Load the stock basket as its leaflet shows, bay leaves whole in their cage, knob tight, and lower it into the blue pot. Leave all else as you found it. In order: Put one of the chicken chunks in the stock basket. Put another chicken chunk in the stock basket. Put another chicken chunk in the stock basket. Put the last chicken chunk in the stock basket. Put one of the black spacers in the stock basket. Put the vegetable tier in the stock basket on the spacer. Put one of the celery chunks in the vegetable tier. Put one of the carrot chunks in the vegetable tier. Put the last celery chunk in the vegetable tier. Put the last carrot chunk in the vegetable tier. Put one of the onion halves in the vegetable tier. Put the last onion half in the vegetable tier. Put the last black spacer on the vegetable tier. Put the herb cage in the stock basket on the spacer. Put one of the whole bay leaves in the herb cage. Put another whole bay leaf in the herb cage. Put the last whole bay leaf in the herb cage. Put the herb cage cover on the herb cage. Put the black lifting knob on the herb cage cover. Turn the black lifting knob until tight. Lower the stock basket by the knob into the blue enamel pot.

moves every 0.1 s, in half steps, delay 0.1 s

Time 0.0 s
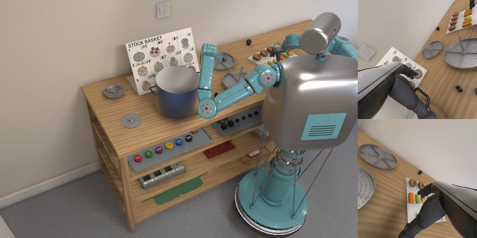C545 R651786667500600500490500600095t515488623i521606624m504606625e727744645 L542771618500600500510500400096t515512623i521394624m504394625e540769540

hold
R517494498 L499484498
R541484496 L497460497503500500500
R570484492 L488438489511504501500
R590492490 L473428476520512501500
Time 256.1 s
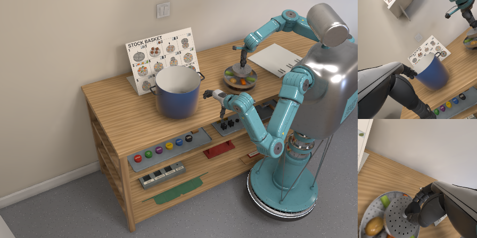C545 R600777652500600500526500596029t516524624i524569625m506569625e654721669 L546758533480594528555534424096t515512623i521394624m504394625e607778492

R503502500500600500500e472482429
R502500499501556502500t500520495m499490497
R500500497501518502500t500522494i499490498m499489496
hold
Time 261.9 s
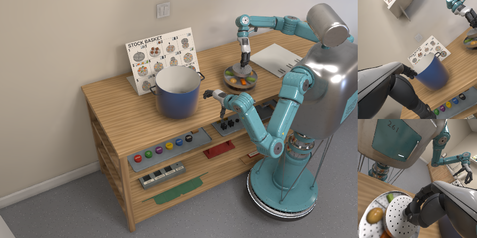C545 R600777652500600500506500400029t515524624i524568625m506568625e664736683 L546758533480594528555534424096t515512623i521394624m504394625e607778492

R498500501503588500500t502521494i498490497m500491497
R500500503500606500500t502519495i498491498
R500500503498606501500t502517496i499492498m499492498e575476552
R500500500498600501500t502516496m499493498
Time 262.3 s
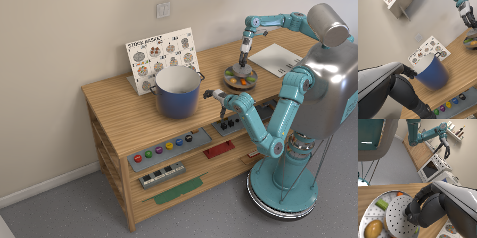C545 R600777652501600501447501415029t515524624i524569625m507569625e675735693 L547758533480594528555534424096t515512623i521394624m504394625e607778492

R500500500498594501500t501515496i499492498
R500502500498590501500i499493498
R500500500500590500500e503476500
R500500500500592500500t502517496i499492498
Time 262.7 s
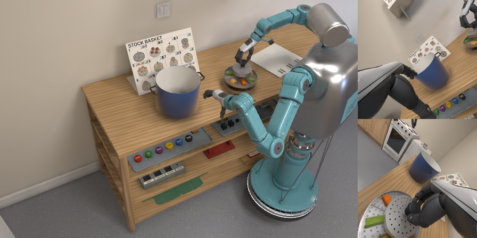C545 R600777652501600500405501468029t515524624i524569625m506569625e684727698 L547758533480594528555534424096t515512623i521394624m504394625e607778493

R500500500500598500500t502519495i498491498m500491497
R500500500500608500500i498490498
R498500501500614500500e430484450
R498500501501616502500
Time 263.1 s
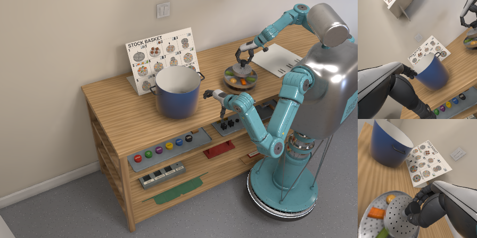C545 R600777652501600500409501541029t515524624i524569625m506569625e677724694 L547758533480594528555534424096t515512623i521394624m504394625e607778492

R498500501501616502500t503519495
R500502500502616499500e426480419
R500500500500616497500t503518496i499492498m500493498e433474415
R499500498502616499500
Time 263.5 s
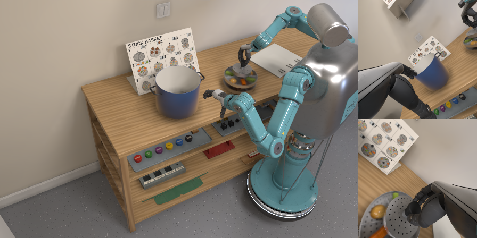C545 R600777652500600500471500596029t515524624i524568625m506568625e662721680 L547757534480594528555534424096t515512623i521394624m504394625e607778492

R500500500500614500500e450510424
R500502500500614500500t503517496i499493498e461488422
R500502500500616500500t504516496m500493498e464478417
R500502500499614498500e469486416
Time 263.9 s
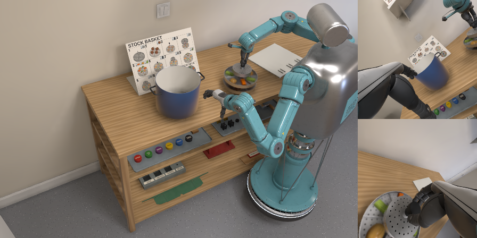C545 R600777652500600500552500586029t514523624i524568625m507568625e651720663 L547757533480594528555534424096t515512623i521394624m504394625e607778492

R500500500499582498500m499494498e478500439
R497498500498536501500t503518496m499494498
hold
hold
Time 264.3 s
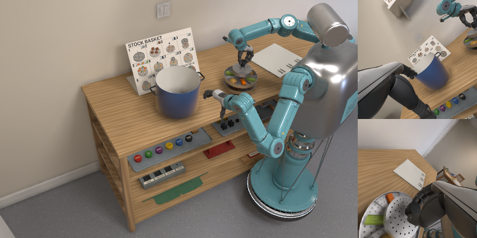C545 R600777652500600500585500552029t514524624i524568625m506569625e647719651 L547758533480594528555534424096t515512623i521394624m504394625e607778492

R500500500t503516496
Rt502507499i500497499m500497499
Rt500499500i500501500m500501500
Rt500499500
Rt500499500i500502500m500502500
Rt500498500i500502500m500502500
Rt500496500i500504500m500504500
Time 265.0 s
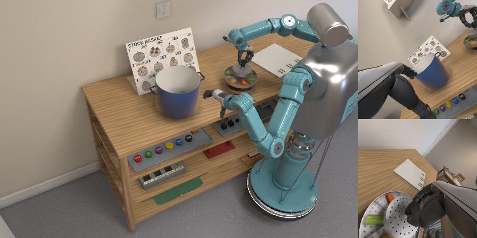C545 R600777652500600500585500552034t514522624i524571625m506571625e647719652 L547758533480594528555534424096t515512623i521394624m504394625e607778492

Rt501496500i500504500m500504500
Rt501498500
hold
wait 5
R500500500502470499500e506496516
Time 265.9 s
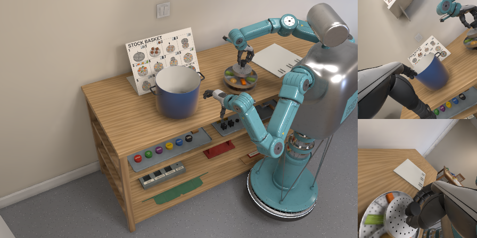C545 R600777652500600500585500553041t515518624i524575625m506575625e647719652 L547758533480594528555534424096t515512623i521394624m504394625e607778492

R501502502502426499500e517492546
R500500500500400500500e527502570
R500498500498394501500e531506574
R500500500500394500500
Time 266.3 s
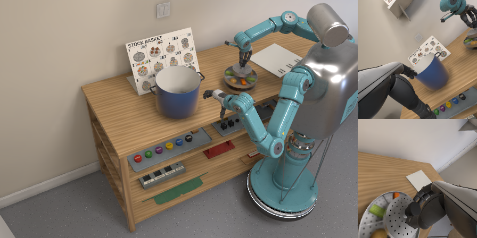C545 R600777652501600500554499584041t515518624i524575625m506575625e650718660 L547758533480594528555534424096t515512623i521394624m504394625e607778492

R500500500500394500500e542492569
R500500500499392498500
R500500500499392498500
R502500499500394500500
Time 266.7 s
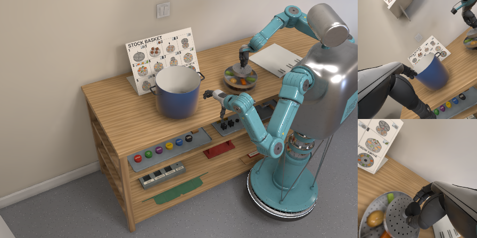C545 R600777652500600500477500597041t515518624i524575625m506575625e659717675 L547758533480594528555534424096t515512623i521394624m504394625e607778492

R502502499500394500500
R500502500499394498500
R501502502499394498500
R501502502497398500500
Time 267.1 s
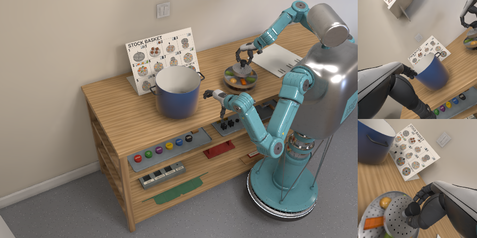C545 R600777651500600501414500551041t515518624i524575625m506575625e673717690 L547758533480594528555534424096t515512623i521394624m504394625e607778492

R501502502497402500500
R498500501497408500500
R498500501499414498500
R498500501499418498500
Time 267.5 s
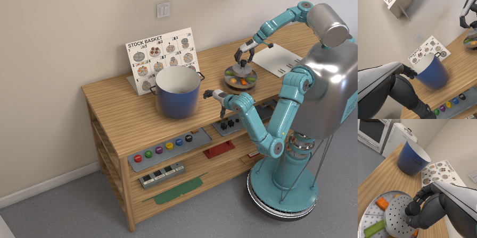C545 R601777652500600501402500481041t515518624i524575625m506575625e684722698 L547758533480594528555534424096t515512623i521394624m504394625e607778492

R497500500497416500500
R497502500498412501500e468558485
R500502500500406500500
R500502500502400499500
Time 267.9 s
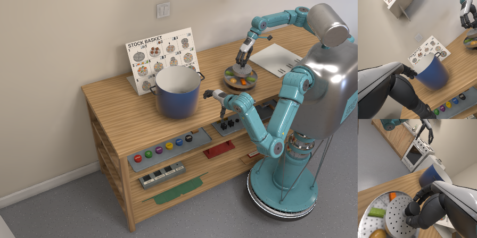C545 R600777652500600500432500427041t515518624i524575625m506575625e681731697 L547758533480594528555534424096t515512623i521394624m504394625e607778492

R499500498500414500500
R500500497500454500500
hold
hold
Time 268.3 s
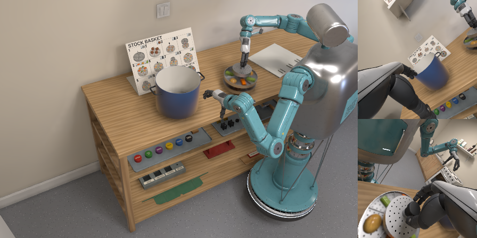C545 R600777651500600499481499402041t515518624i524575625m506575625e670736689 L546758533480594528555534424096t515512623i521394624m504394625e607778492

hold
R500500500500498500500t500506500i500496500m501495500
R500500500
R500500500500500500500t500506500i500496500m500495500
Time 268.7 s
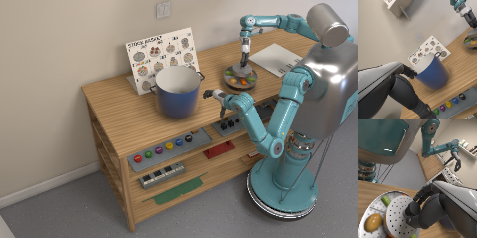C545 R600777652500600500482500402039t515519624i524574625m506574625e670736689 L546758533480594528555534424096t515512623i521394624m504394625e607778492

Rt500499500i500496500m500495500
Rt500501500i500498500m500499500
Rt501511497i499497499m500495498
Rt502523494i499492498m499491496
Rt503529491i499489497m499487495
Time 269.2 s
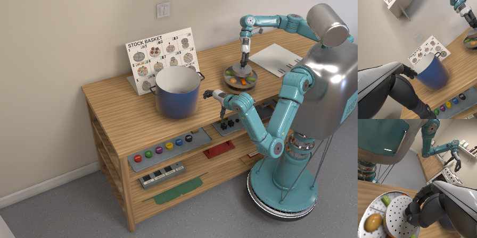C545 R600777652500600500482500402031t515523624i524569625m507569625e670736689 L547758533480594528555534424096t515512623i521394624m504394625e607778492

Rt503526492
Ri498488497
R499500498500522500500
R500500500503566500500t502523493i498490497m500488496e549488537
R498500501501596502500t501522494i499491498m500490497
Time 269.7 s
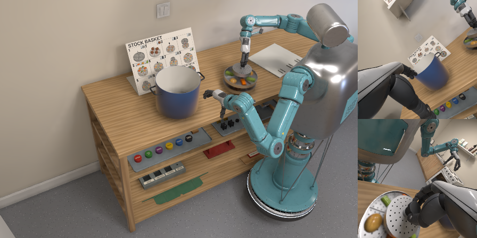C545 R600777652500600500477500403029t515524624i524569625m506569625e671736690 L546758533480594528555534424096t515512623i521394624m504394625e607778492

R500500500498596501500t501520494m500491497e561458539
R498500501498590501500t501519495i499492498
R498500501500588500500t501518495i499493498m500491497
R500500500498586501500m500492497e511472504
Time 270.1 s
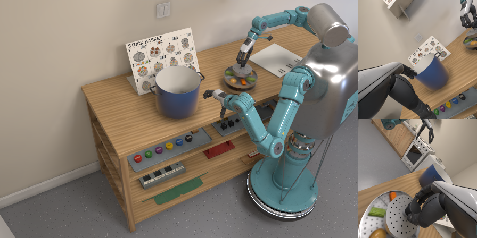C545 R600777652500600501421501439029t515524624i524569625m506569625e683728698 L547758533480594528555534424096t515512623i521394624m504394625e607778492

R500502500498586501500t501517496
R498500501499592498500
R498500501500598500500t502519495i498492498m499490497
R498500501500604500500
